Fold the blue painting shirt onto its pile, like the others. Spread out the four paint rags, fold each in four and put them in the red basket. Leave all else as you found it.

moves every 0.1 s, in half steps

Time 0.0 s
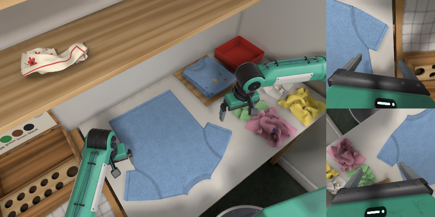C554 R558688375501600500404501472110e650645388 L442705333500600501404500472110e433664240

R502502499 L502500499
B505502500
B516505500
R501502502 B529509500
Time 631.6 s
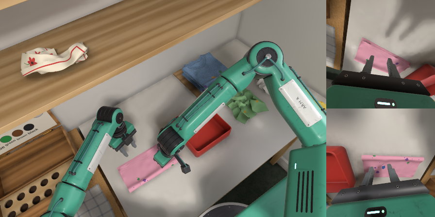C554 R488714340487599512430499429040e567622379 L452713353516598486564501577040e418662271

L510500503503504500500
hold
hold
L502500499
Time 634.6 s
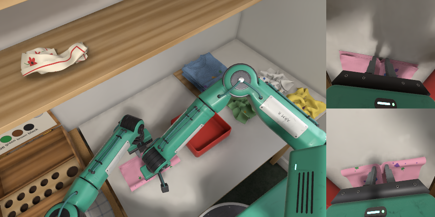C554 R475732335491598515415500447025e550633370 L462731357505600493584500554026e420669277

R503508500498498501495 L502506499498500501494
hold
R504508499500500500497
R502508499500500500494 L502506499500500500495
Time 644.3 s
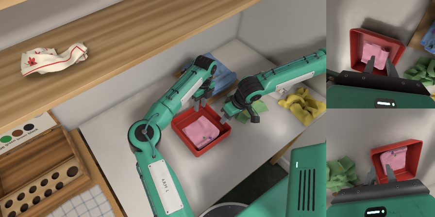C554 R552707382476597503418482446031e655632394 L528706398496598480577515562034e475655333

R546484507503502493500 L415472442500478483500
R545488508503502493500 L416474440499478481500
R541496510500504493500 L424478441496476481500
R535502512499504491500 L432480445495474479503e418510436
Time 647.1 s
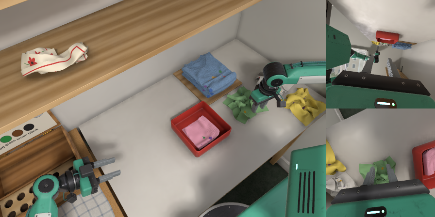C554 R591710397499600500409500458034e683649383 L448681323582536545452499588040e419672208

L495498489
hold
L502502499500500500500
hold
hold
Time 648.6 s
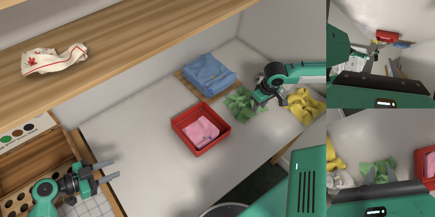C554 R592710398500600500413500450034e685650382 L448681323582534546451500587040e420671206

R519502509502468499500
R519504509500464500500
R519504509500464500500
R520506511500464500500
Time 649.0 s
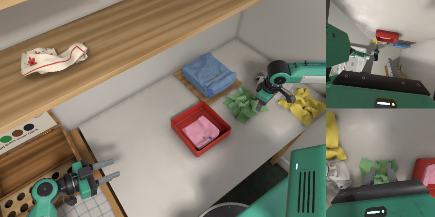C554 R596710400500600500429500430034e687653380 L448681323582534546451500587040e420671206

R519506509500464500500
R517506510500464500500e507500493
R517506510501464502500
R516506508501464502500
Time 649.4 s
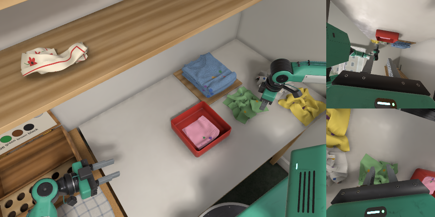C554 R599711402500600500450500413034e690655378 L448681323582534546451500587040e420671206

R516508508502464499500
R516508508502464499500
R515508507500464500500
R515508507500464500500
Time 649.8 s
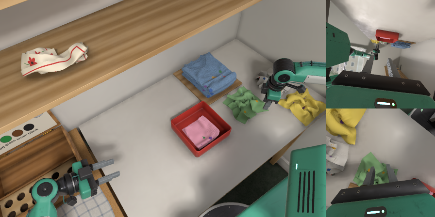C554 R603713404500600500475500403034e692657376 L448681323582534546451500587040e420671206

R513508508500464500500
R513508508500464500500
R512508506501464502500
R512508506503464500500
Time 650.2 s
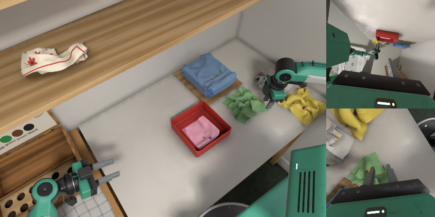C554 R605714406500600499499499400034e694659375 L448681323582534546451500587040e420671206

R512508506502464499500
R512508506500464500500
R511510505500464500500
R511512505500464500500
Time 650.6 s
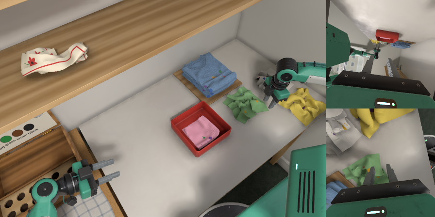C554 R607716408500600500529500404034e695661374 L448681323582534546451500587040e420671206

R509512506500464500500
R509512506500464500500
R509514506503464500500
R509514506503464500500
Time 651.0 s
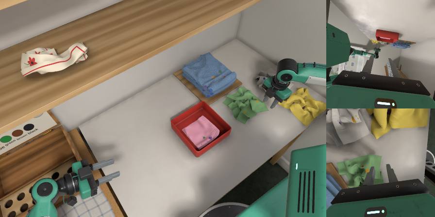C554 R609718409500600500553500415034e696662373 L448681323582534546451500587040e420671206

R509514506500464500500
R509514506500464500500
R506516505500466500500
R505514504500468500500
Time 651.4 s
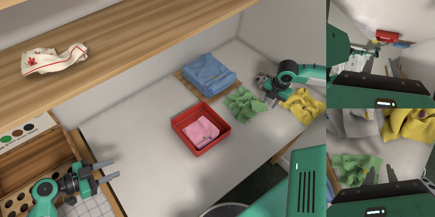C554 R611721410500600500572500430034e696663372 L448681323582534546451500587040e420671206

R504510502500476500500
R503508500501484502500
R503506500
R502502499500496500500
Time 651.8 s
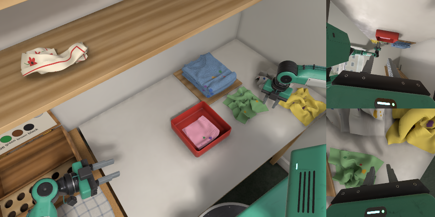C554 R611723411500600500582500443034e697664372 L448681323582534546451500587040e420671206

hold
hold
R502508499
R503516500
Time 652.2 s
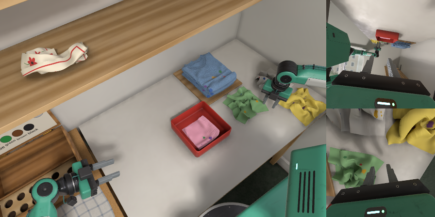C554 R611723411500600500583500444034e696664372 L448681323582534546451500587040e420671206

R503524500
R502530499
R502532499
R500530500
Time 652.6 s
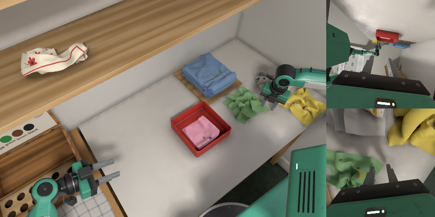C554 R612729411500600500583500444034e696665373 L448681323582534546451500587040e420671206

R502526499
R502520499500500500493
R500510500
R499504498500500500493
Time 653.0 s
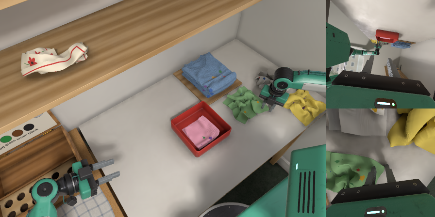C554 R611732411500600500583500444027e696665373 L448680323582534546451500587040e420671206

R497504500
R498504501500500500494
hold
R499504498500502500493
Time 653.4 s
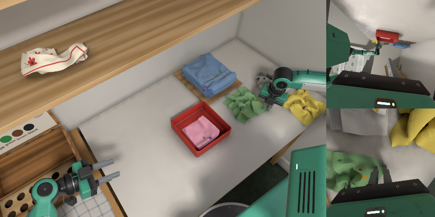C554 R611732412500600500583500444014e695665374 L448681323582534546451500587040e420671206

R497502500500500500493
R498502501500500500495
R498500501
hold
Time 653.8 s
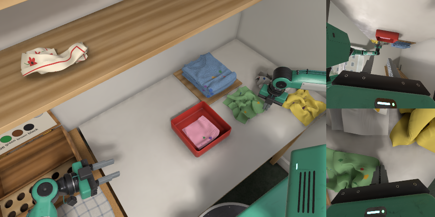C554 R610732412500600500582500443002e695664374 L448681323582534546451500587040e420672206

hold
hold
R499488498
R496472501
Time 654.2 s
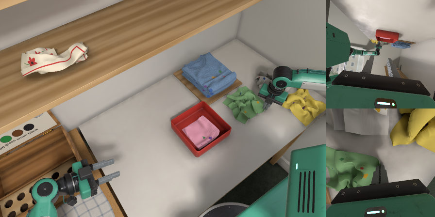C554 R610730412500600500582500443002e695664374 L448681323582534546451500587040e420671206

R492454503e492480506
R489440505
R486430505
R487428502
